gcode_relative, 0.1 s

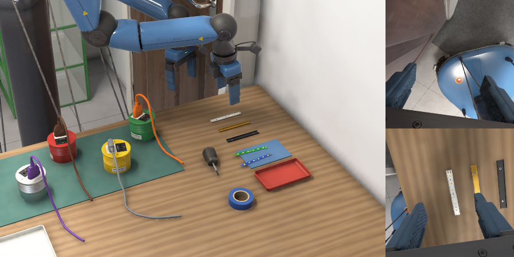R 517 -61 872, 8 15 -99, 63 -77 -7, 70. L 328 154 746, 8 -4 -100, -41 -91 0, 94. Camera 757 -1558 1898, -18 77 -61, 97 24 2

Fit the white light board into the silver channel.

M2
